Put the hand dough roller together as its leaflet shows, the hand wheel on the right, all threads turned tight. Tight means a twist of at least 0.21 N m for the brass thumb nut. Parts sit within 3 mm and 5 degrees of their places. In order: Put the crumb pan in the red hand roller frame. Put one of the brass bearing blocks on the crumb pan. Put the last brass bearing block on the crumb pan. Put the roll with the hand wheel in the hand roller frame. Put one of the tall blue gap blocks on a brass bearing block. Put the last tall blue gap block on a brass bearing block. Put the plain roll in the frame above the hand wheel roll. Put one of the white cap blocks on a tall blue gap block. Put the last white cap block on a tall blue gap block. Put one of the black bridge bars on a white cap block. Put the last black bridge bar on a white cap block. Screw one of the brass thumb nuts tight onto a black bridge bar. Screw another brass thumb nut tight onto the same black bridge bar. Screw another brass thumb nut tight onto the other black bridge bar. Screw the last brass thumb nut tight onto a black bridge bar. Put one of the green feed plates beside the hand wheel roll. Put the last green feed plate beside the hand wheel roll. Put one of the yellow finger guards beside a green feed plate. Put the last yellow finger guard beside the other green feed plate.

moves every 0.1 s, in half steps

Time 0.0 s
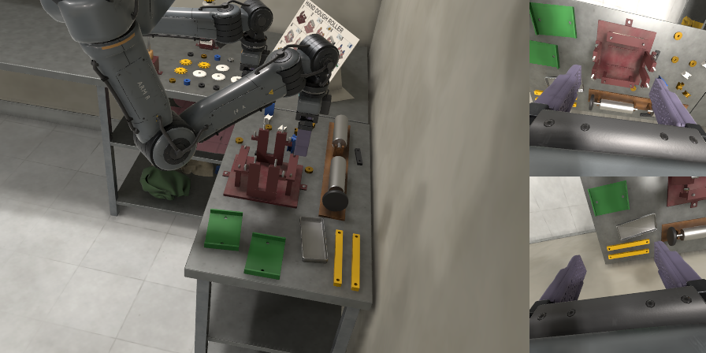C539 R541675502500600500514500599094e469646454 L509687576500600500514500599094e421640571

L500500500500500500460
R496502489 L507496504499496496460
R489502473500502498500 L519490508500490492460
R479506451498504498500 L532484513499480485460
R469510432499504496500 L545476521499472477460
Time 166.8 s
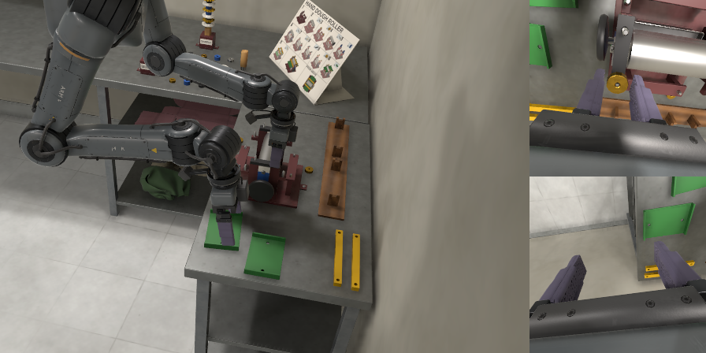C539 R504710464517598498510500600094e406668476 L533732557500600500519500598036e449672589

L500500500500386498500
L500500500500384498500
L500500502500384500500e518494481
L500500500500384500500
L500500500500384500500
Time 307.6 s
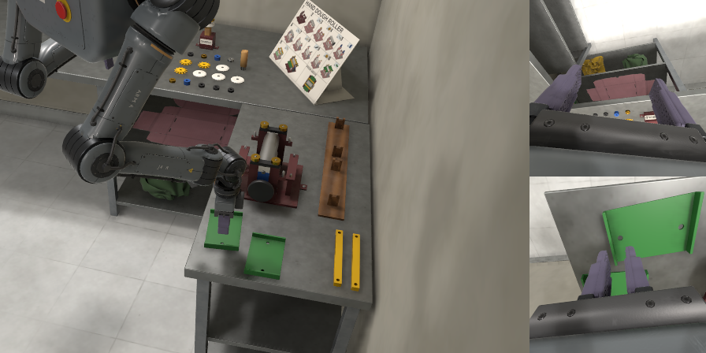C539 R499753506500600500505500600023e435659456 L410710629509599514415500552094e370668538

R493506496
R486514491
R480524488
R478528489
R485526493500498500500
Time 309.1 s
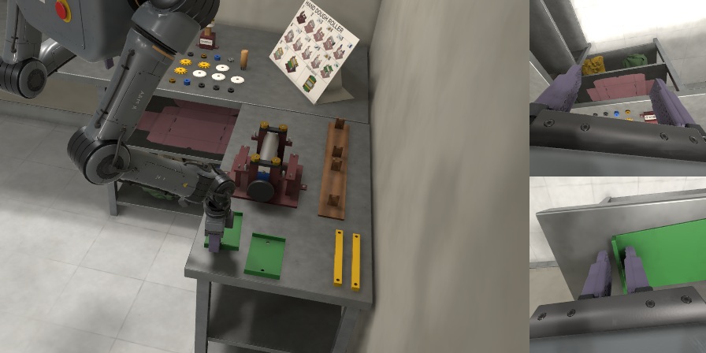C539 R494769503500600500505500600023e437661457 L410710629509599515414500552094e370668538

R500500500
R500500500500500500477
hold
hold
hold
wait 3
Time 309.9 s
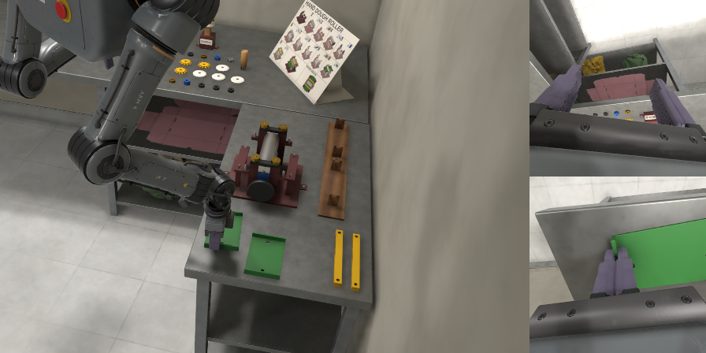C539 R494769503500600500505500600004e437661457 L410710629509599514415500552094e370668538

hold
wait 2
R500482500
R500460502
R501436506
R502418511
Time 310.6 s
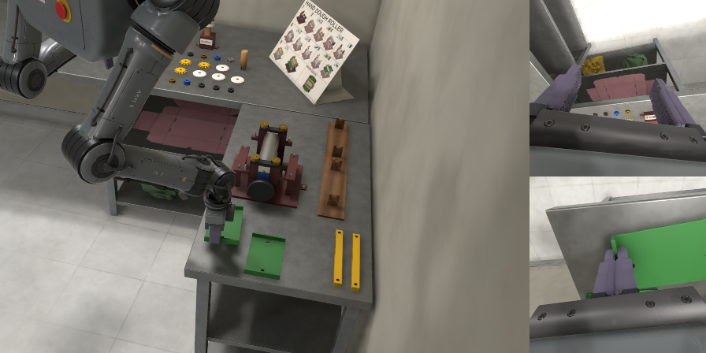C539 R494761504500600500505500600004e434658455 L410710629509599514415500552094e370668538

R504406519
R506402530500502500500
R508404542
R508410551500502500500
R508416559500502502500
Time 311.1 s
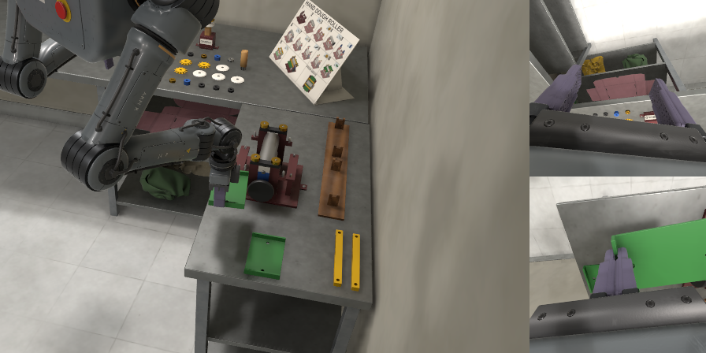C539 R495734513500600500506500600004e440657446 L410710629509599514414500552094e370668538

R509420567502504502500e579530494
R511426576502504500500e578536516
R512434580500504500500e578540536
R513442586e570544559
R511452594502504500500
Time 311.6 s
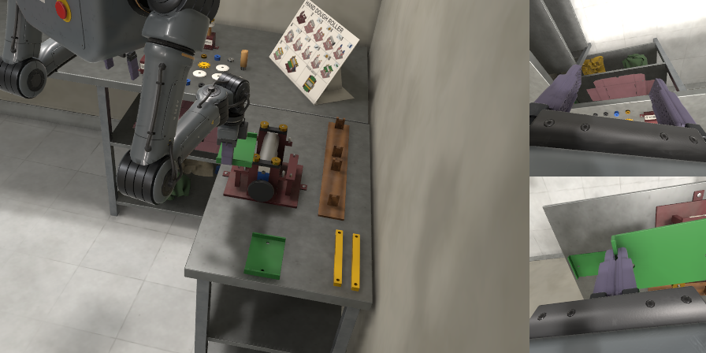C539 R498715534500600500509500600004e463667451 L410710628509599515415500552094e370668538

R511466598
R512480600500504500500
R514506599500504500500
R514532593502504500500
R508560569502504500500
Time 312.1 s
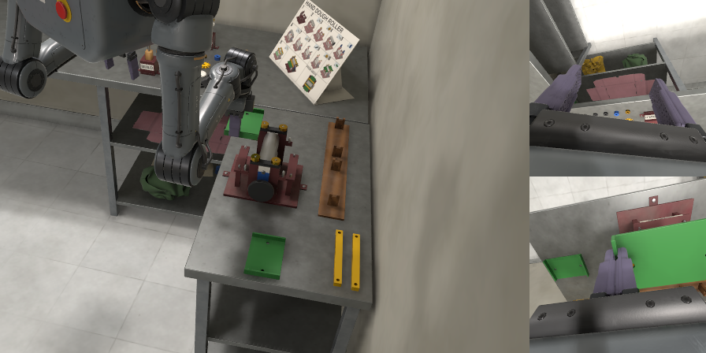C539 R502713561500600499513501599004e474675476 L410710629509599515415500552094e370668538

R505582546
R501584523
R499576506
R498572498
R500566498
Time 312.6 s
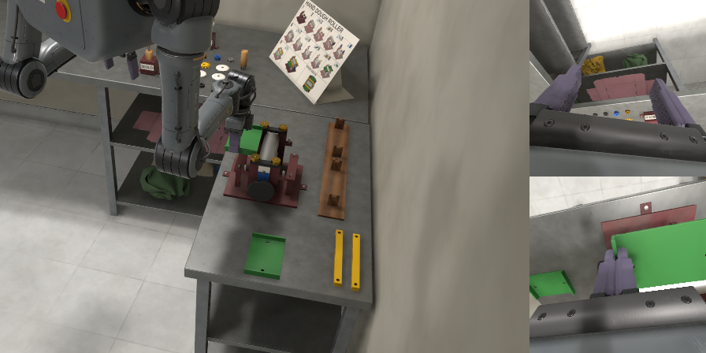C539 R502733567500600500514501599004e473675482 L410710629509599515415500552094e370668538

R500554500
R500540500
R500522498
hold
hold
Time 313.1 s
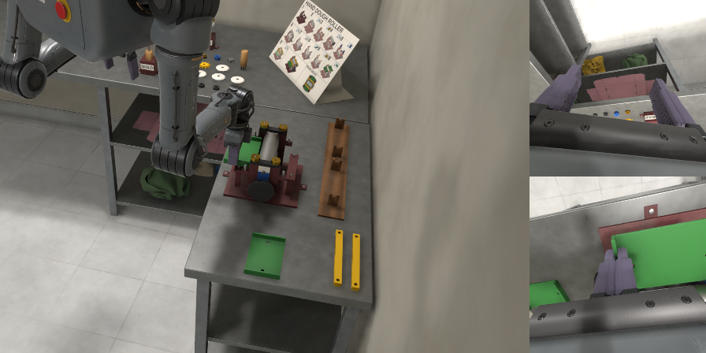C539 R502744567500600500514500599004e471675484 L410710629509599514415500552094e370668538

hold
R500502500
R500506500
R500508502502502500500
R500510502
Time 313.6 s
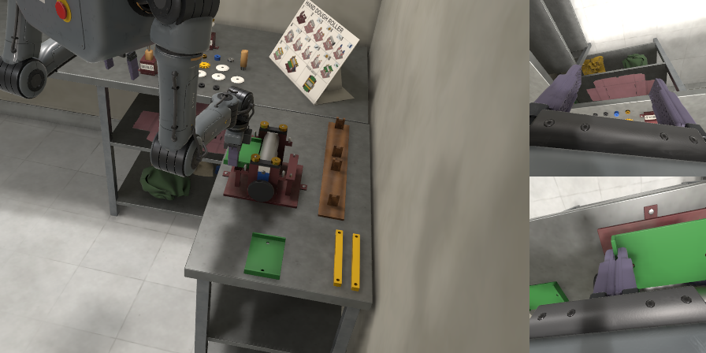C539 R502745567499600500515500599004e471675484 L410710629509599515414500552094e370668538

R500512500
R500510500
R500510500
R500510500
R500510500
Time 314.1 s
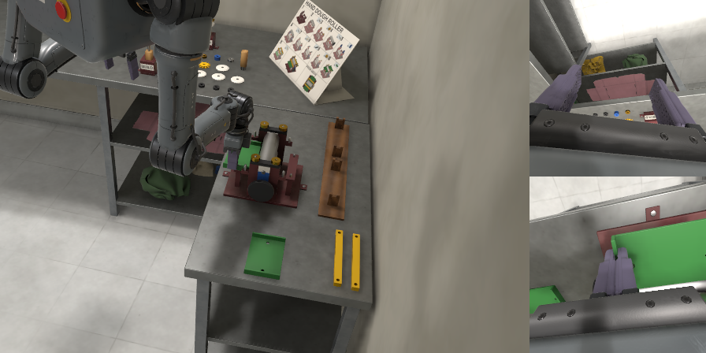C539 R502748567499600500515500599004e470675484 L410710629509599514414500552094e370668538

R500506502
R500502500
R500500500
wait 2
R500500500500500500510
R500500500500500500508
hold
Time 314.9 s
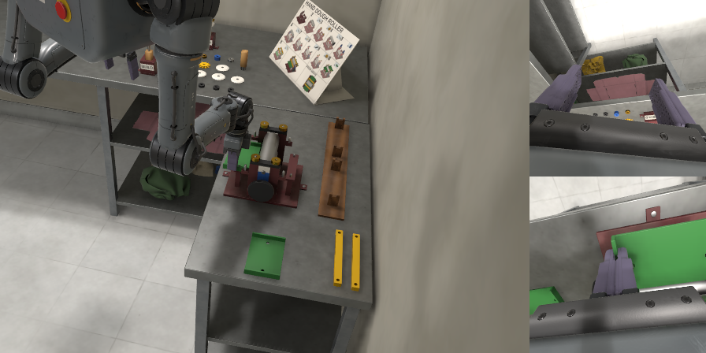C539 R502749567499600500515500599004e470675485 L410710629509599515415500552094e370668538

hold
hold
hold
R500498500
R500482500
R502464498
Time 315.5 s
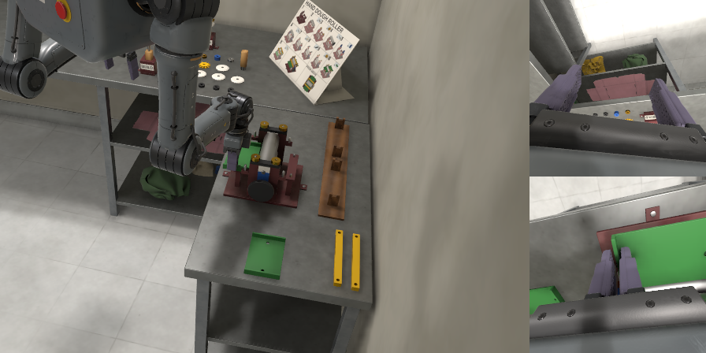C539 R502748567500600501515499599012e470675484 L410710629509599514415500552094e370668538

R503442496
R506426489500500500511
R520424471
R533434450
R545458430
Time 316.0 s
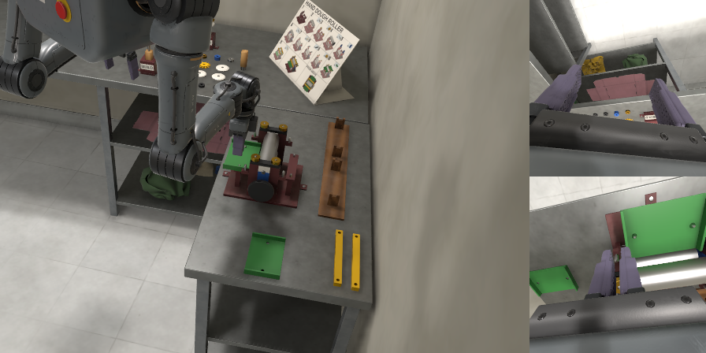C539 R506729561500600501515499599017e471675478 L410710629509599514415500552094e370668538

R553482419498498500500
R556504416
R556520418
R553534419
R551542421
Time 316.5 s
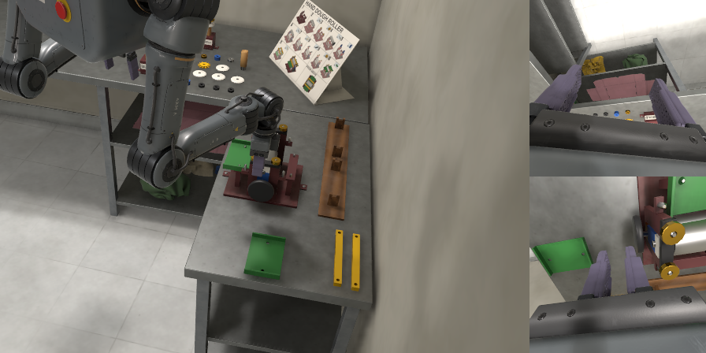C539 R521731539499600501514500599023e460673472 L410710629509599514414500552094e370668538

R548550426
R547556430
R544562435
R541568441
R532572453
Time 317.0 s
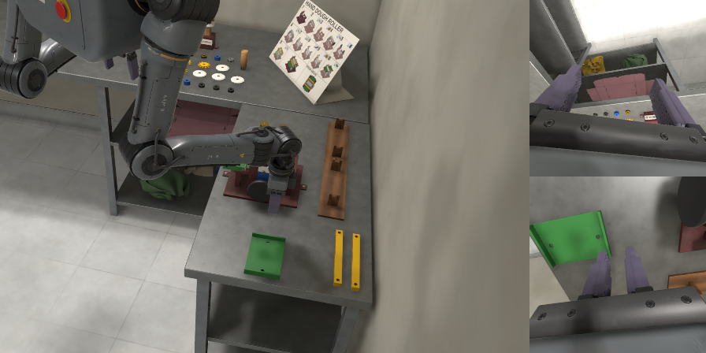C539 R534747520499600500514500599023e456673479 L410710629509599515414500552094e370668538

R523572466498500498500
R512558480e521504498
R504540491e515502495
R502520498
hold
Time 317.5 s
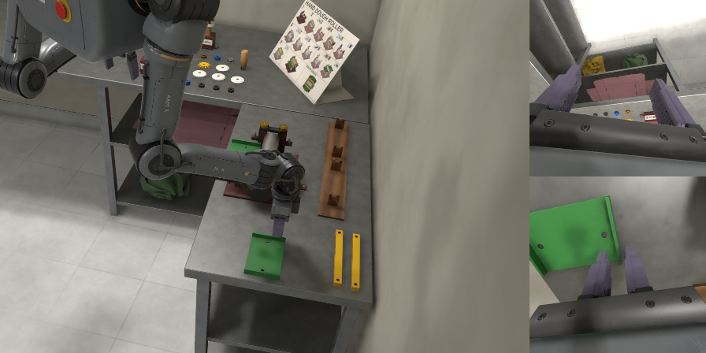C539 R537761515500600500514500599023e460674480 L410710629509599514415500552094e370668538

hold
hold
R496516497
R494532499
R494536499
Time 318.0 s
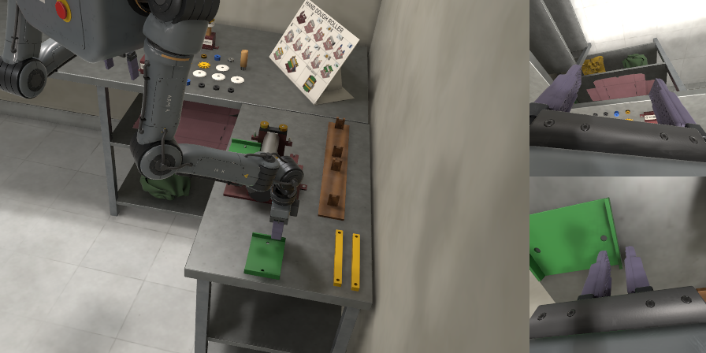C539 R536764515500600500514500599023e460674480 L410710629509599514415500552094e370668538

R498532500
R500520500
hold
hold
R500498500500500500477
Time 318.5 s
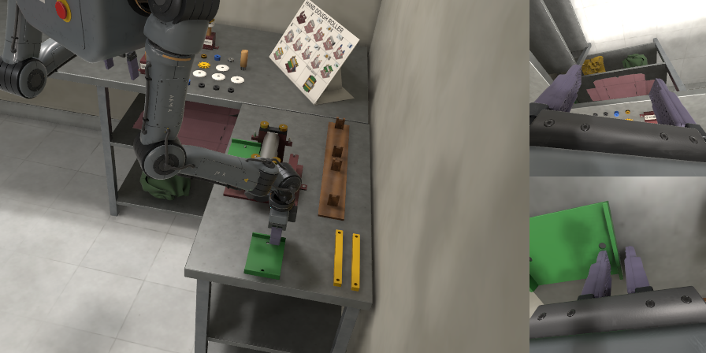C539 R536769515500600500514500599023e462674481 L410710629509599515415500552094e370668538

hold
hold
hold
hold
hold
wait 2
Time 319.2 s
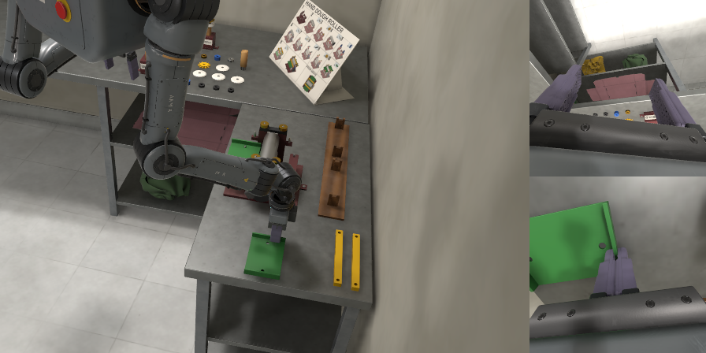C539 R536769515500600500514500599004e462674481 L410710629509599514415500552094e370668538

R500482500
R502460502
R504436511
R507418526500500502500
R512412543
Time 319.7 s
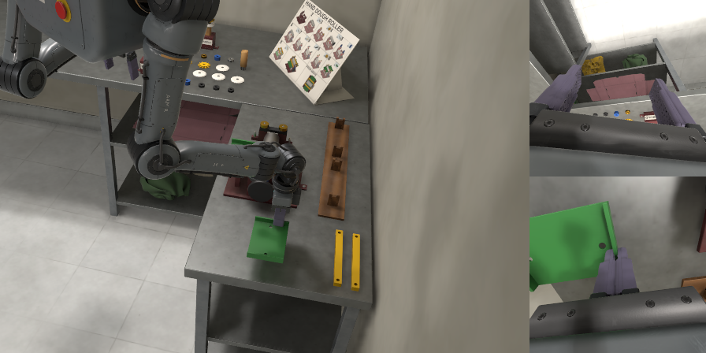C539 R537753519500600500514500599004e459674480 L410710629509599514415500552094e370668538

R515414556
R517418567
R520424573
R522432580
R522438582
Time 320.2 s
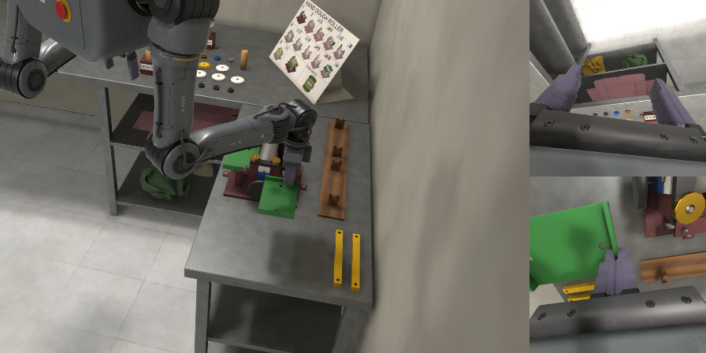C539 R542732538500600500514500599004e469675483 L410710629509599515414500552094e370668538

R521442586
R523446588
R524452593
R525456595
R525464597
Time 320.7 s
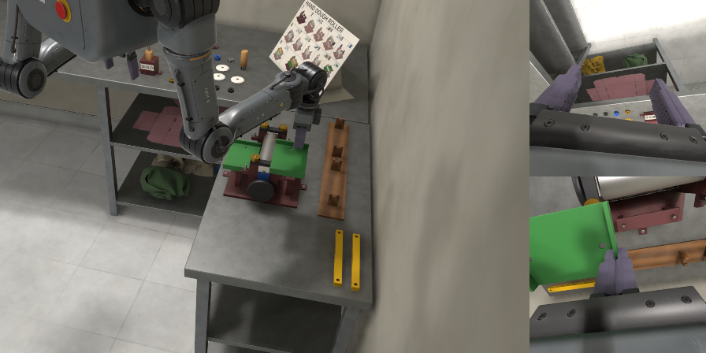C539 R549718564500600500514500599004e485674497 L410710629509599515414500552094e370668538

R524472601502500500500
R524484603
R524500601
R523528588
R518556571
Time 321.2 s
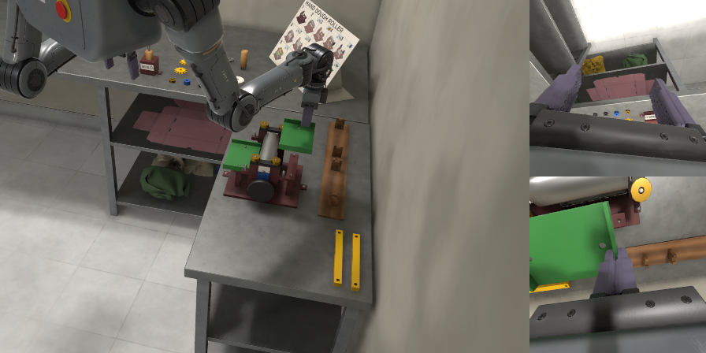C539 R555720590499600500514500599004e498665518 L410710629509599515414500552094e370668538

R510572541
R503574517
R500572502
R498568498
R498556498
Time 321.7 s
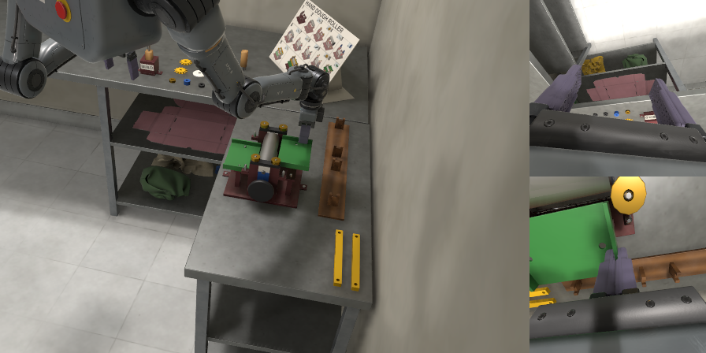C539 R556739594500600500514500599004e501661526 L410710629509599515414500552094e370668538

R498542500
R500522500
R500506500
hold
hold
R500502500
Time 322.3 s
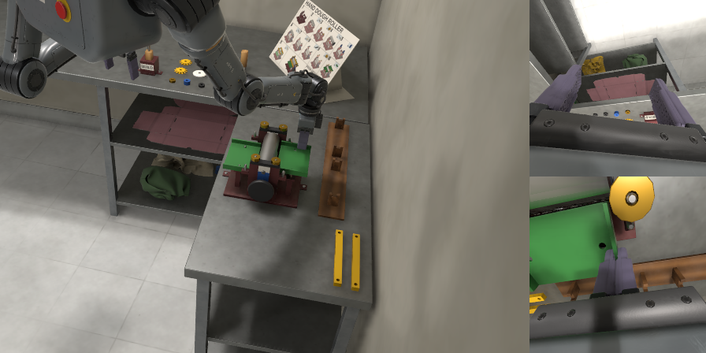C539 R556744594500600501514499599004e502659527 L410710629509599514414500552094e370668538

R500506498498500500500
R500510498
R500510500498502500500
R498510500
R500510500
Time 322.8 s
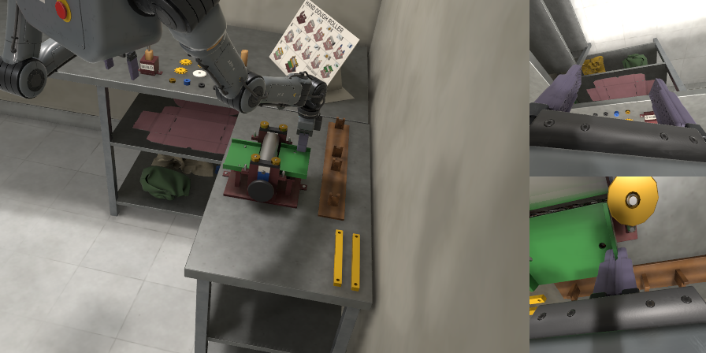C539 R556746594500600499515501599004e503658528 L410710629509599515414500552094e370668538

R500512500
R500510500
R500508500
R500508500
hold
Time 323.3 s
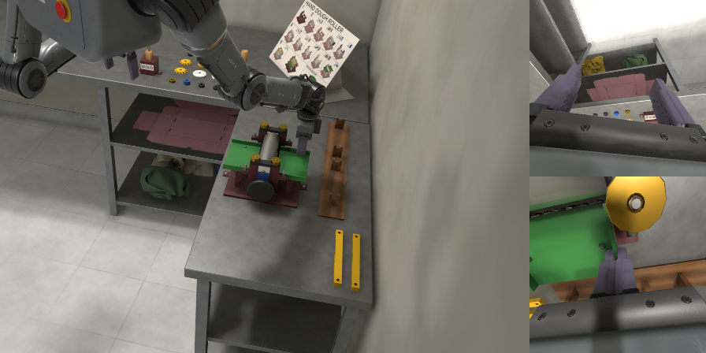C539 R556749594500600499515501599004e504657530 L410710629509599514414500552094e370668538

hold
R500500500500500500510
R500500500500500500508
hold
hold
hold
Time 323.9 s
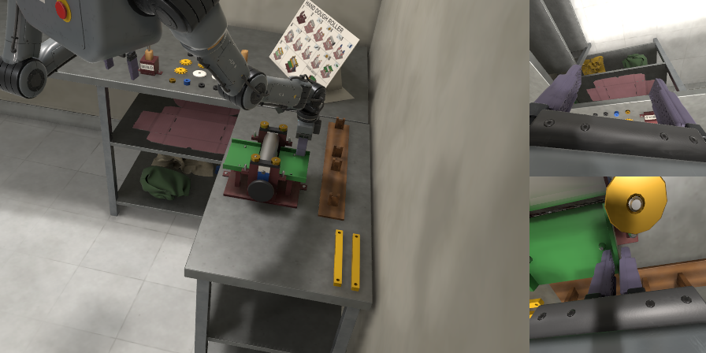C539 R556749594500600500515500599012e504657530 L410710629509599515415500552094e370668538

hold
hold
R500486500
R500468498500500500526
R504460478500490500500
R512462449500476500500
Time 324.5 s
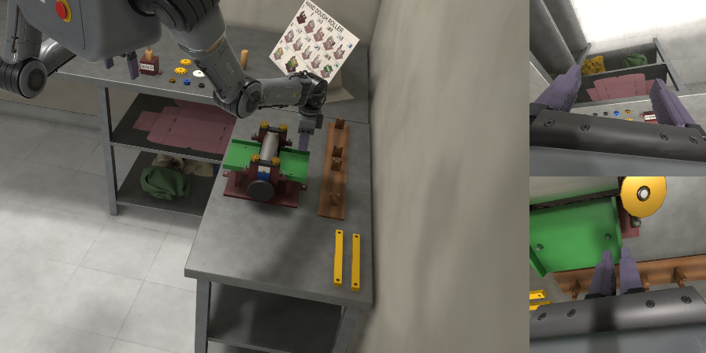C539 R557742591500600500509500600012e502660526 L410710629509599515415500552094e370668538

R518476420500464500500
R524492401500456500500
R526502395500452502500
R526508395500450502500
R526512395500450500500
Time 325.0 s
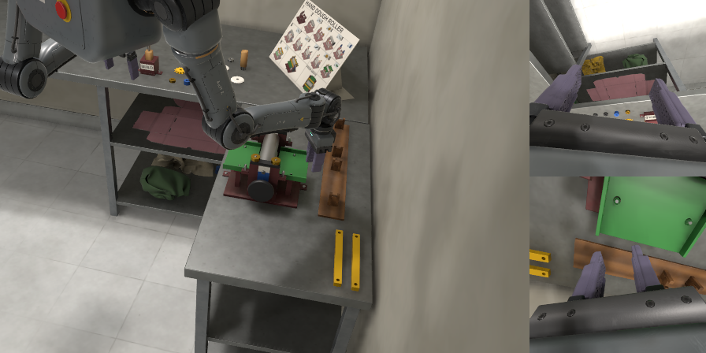C539 R563741564500600500466500594038e497669506 L410710629509599514415500552094e370668538

R524516395500452500500
R524516395500454500500e499510445
R525516397500452500500e505506448
R526520395500452500500e504502452
R523522399500452500500e507500455
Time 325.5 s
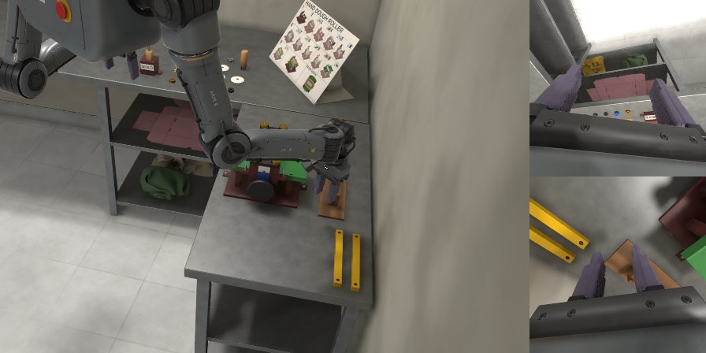C539 R569745537500600500431500573038e496672491 L410710629509599514415500552094e370668538

R523524399500452500500e514498454
R525524397500454500500
R525526399500454500500
R524530401500454500500
R523534407500458500500
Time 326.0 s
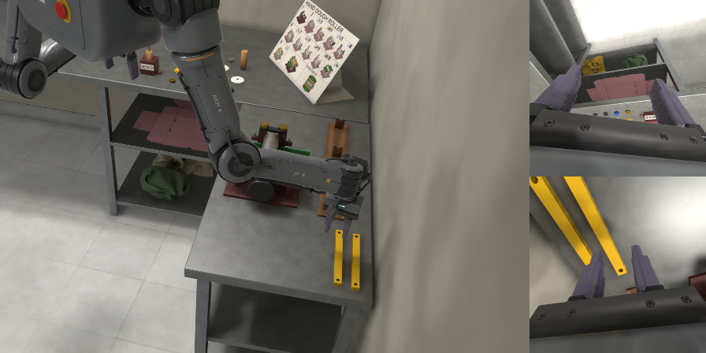C539 R577754507500600500405500531038e502670477 L410710629509599514415500552094e370668538

R520538414500460500500
R514538440500472500500
R507534467498486500500
R502524488498494500500
hold
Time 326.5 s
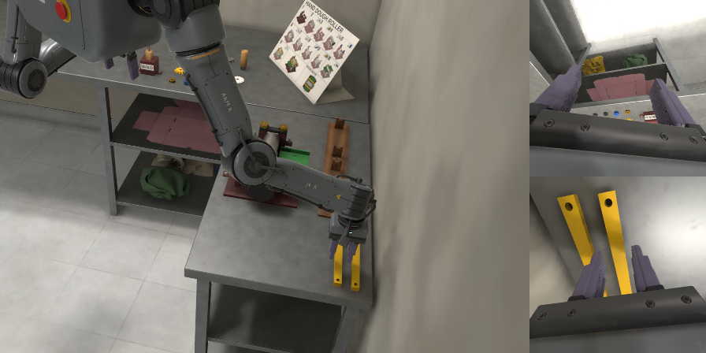C539 R579762495500600500401500513038e509665469 L410710629509599515414500552094e370668538

hold
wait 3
R500500502
hold
R500500502
hold
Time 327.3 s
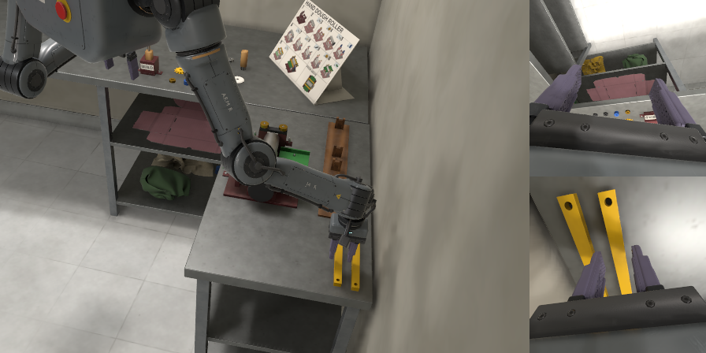C539 R579762495500600500401500513038e509665469 L410710629509599514414500552094e370668538

hold
R500516500502500500500
R500530500
R500532500
R498530500
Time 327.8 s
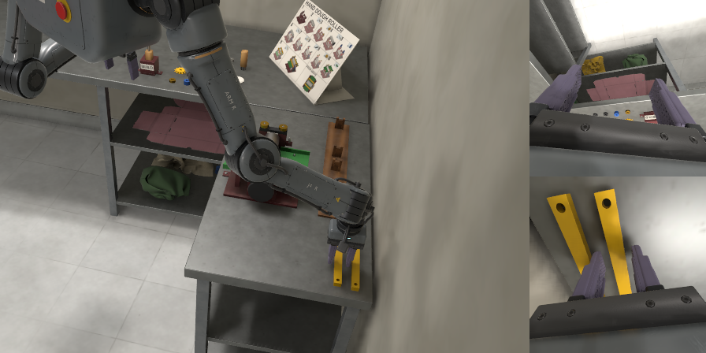C539 R579768496500600500401500513038e511665471 L410710629509599515414500552094e370668538

R500518500
hold
hold
R498500498500502500462
hold
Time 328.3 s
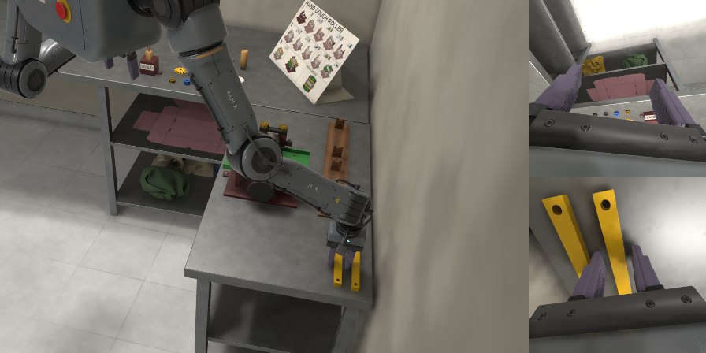C539 R579769495500600500401500514038e512664472 L410710629509599515415500552094e370668538

hold
hold
hold
hold
hold
hold
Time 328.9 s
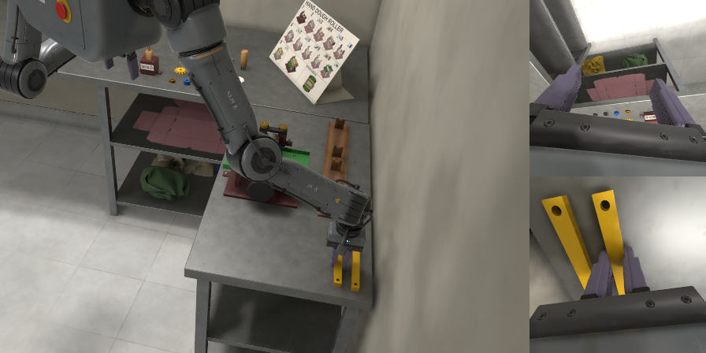C539 R579769495500600500401500514019e512664472 L410710629509599514414500552094e370668538

R501482504
R502464513
R506456538
R509454567
R508452589
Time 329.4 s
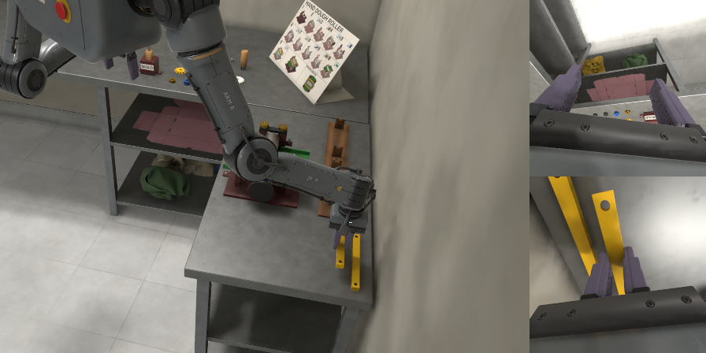C539 R580759506500600500401500514019e510666473 L410710629509599515414500552094e370668538

R505454595
R501456596
R494458597
R489458596
R481458594
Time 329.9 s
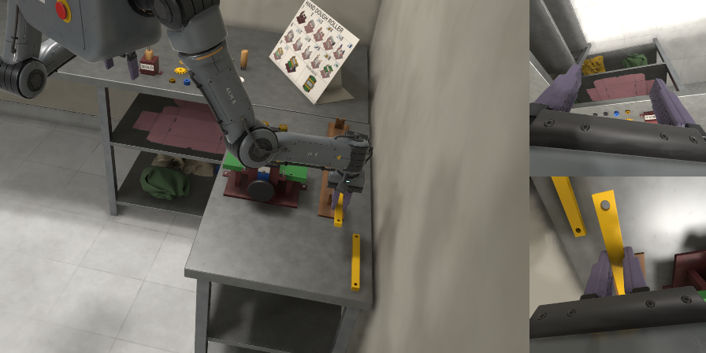C539 R579747533500600500401500514019e511667487 L410710629509599515414500552094e370668538

R473458592
R465460591
R456460587
R447460581
R436462573
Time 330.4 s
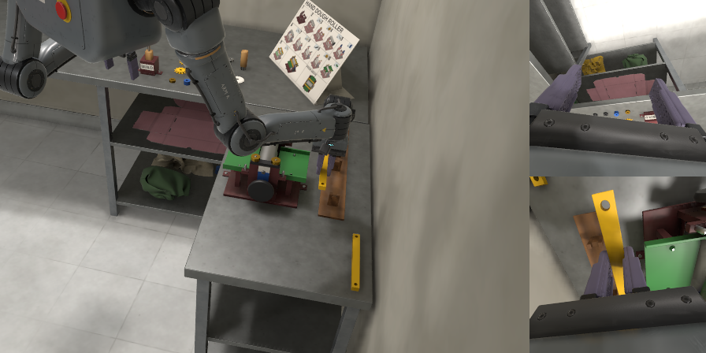C539 R569737554500600500401500514019e504668500 L410710629509599515414500552094e370668538

R429464567500500500500
R420468559
R414470552
R408474542
R405476536
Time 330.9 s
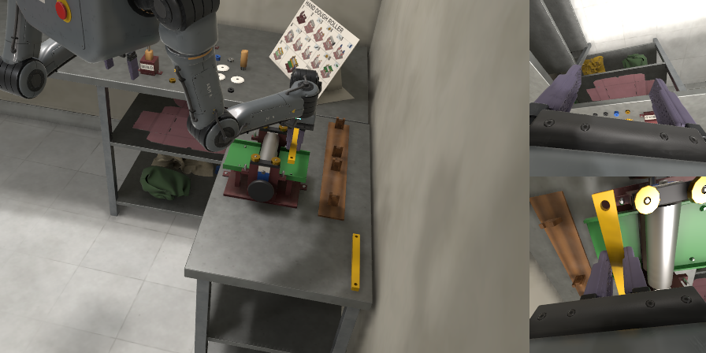C539 R543727571500600500401500514019e489672506 L410710629509599515414500552094e370668538

R402480529
R399486522
R397494516
R403506513
R433530507
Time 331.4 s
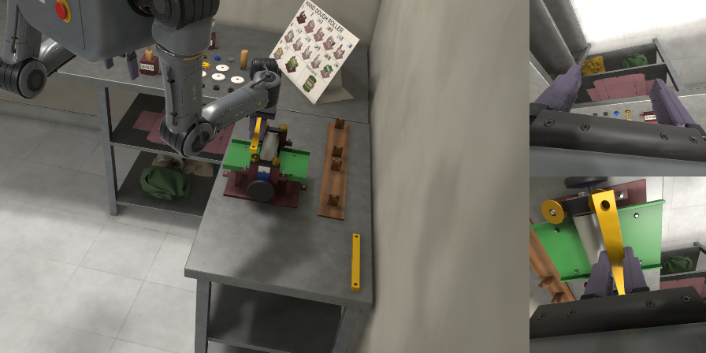C539 R516726576500600500401500514019e474674502 L410710629509599514414500552094e370668538

R467550503500500500500
R488552500
R498540500
R502522500
hold
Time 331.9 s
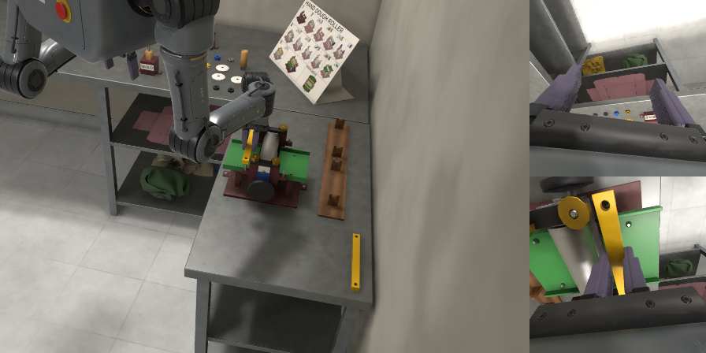C539 R514736576500600500401500514019e479674497 L410710629509599515414500552094e370668538

R500500500
hold
hold
R502504500
R502508500502502502500
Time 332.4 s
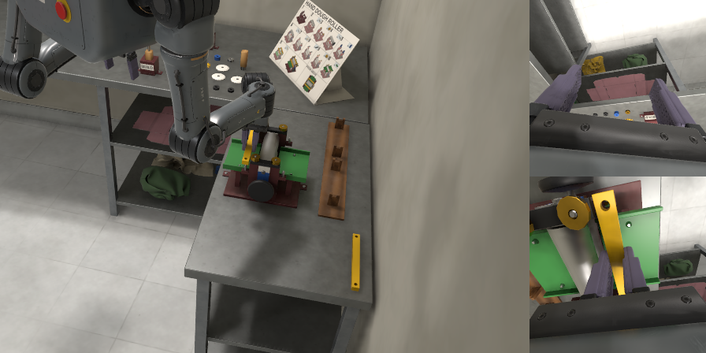C539 R514737576500600500401500514019e479674497 L410710629509599514414500552094e370668538

R502510500
R500512500
R502512500
R502510500
R500510500
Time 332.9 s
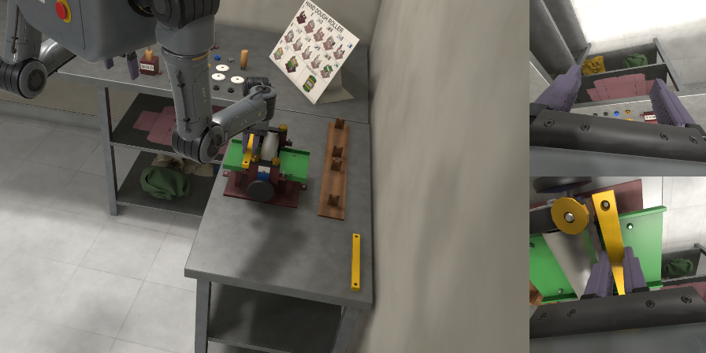C539 R514740576499600501401499515019e481674497 L410710629509599515414500552094e370668538

R500510500
R500510500
R500510500
R500510500
R500508500
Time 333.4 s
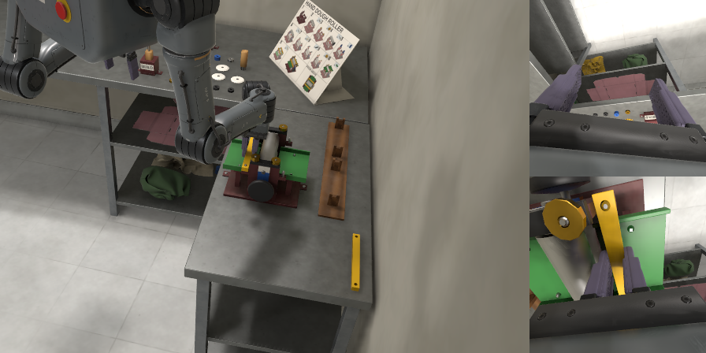C539 R514743576499600501401499515019e483674496 L410710629509599514414500552094e370668538

R500506500
hold
hold
R500502500500500500510
R500502500500500500507
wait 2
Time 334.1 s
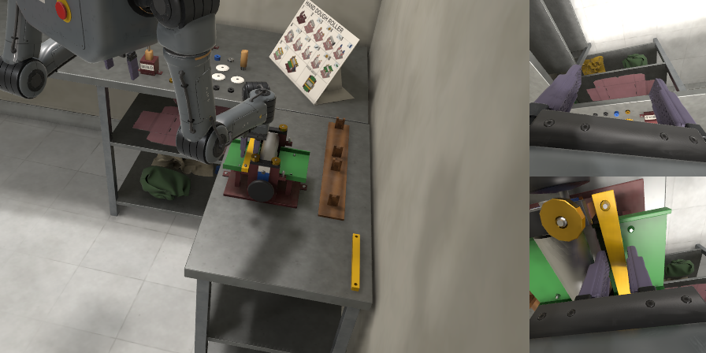C539 R514744576499600501401499515029e483674496 L410710629509599515415500552094e370668538

hold
R500488500
R500468500
R506448493
R519432479500500500512
